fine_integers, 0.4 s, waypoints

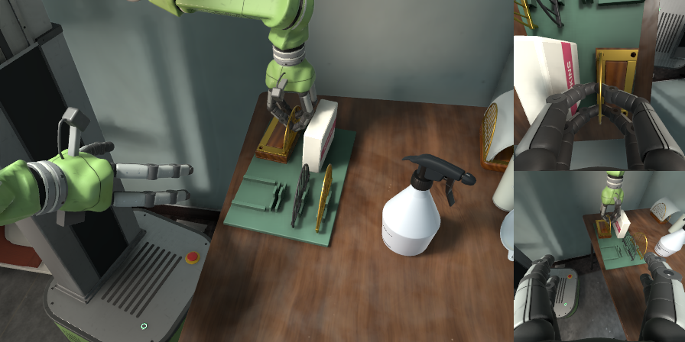R 376 -148 222, 8 82 -56, 99 -2 10, 126, tips 18 -74 147, 18 74 147, -18 74 147, -18 -74 147. L 453 214 71, 4 3 -100, -99 -10 -4, 0, tips 20 0 141, 18 -10 146, -18 -3 143, -18 6 145. Camera 756 -465 674, -36 60 -71, 89 46 -6
37591,-14803,22166,-16395,-16867,-9726,12610,1842,-7382,14668,1842,7363,14674,-1842,7363,14674,-1842,-7363,14674,45300,21409,7062,-22939,20756,-178,0,2005,-28,14126,1842,-987,14634,-1842,-251,14338,-1842,604,14505

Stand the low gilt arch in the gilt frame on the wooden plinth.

37748,-14753,22142,-16400,-16872,-9716,12610,1842,-7381,14668,1842,7362,14675,-1842,7362,14674,-1842,-7362,14675,45319,21446,6909,-22973,20790,-120,2602,1729,2590,14835,1842,-1683,14658,-1842,-1734,14624,-1842,2165,14650
